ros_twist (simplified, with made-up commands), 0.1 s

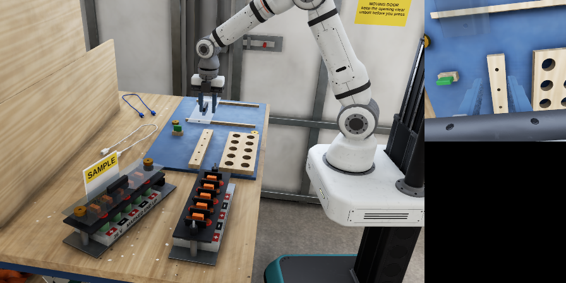R 518 -220 119, 0 1 -100, -98 21 0, 35. Camera 550 1066 667, -4 -88 -47, -100 3 2

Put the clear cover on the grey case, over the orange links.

twist: {linear: {x: 0.003, y: -0.239, z: -0.020}, angular: {x: 0.00, y: -0.03, z: 0.05}}
gripper: {position: 0.035}
